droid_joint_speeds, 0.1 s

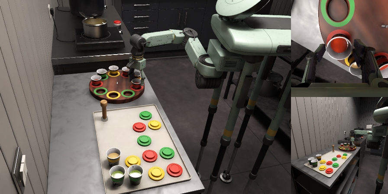R joints 87 102 -77 120 -74 95 -15, 590 -170 877, 0 0 -100, 76 -64 0, 70. Torso joints 585. Base. Camera 626 1120 1657, -6 -82 -57, -100 4 5

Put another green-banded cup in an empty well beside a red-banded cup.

[0.00, 0.04, 0.07, -0.03, 0.07, 0.04, -0.01, 0.41, 0.001, 0.000, 0.000, 0.00]
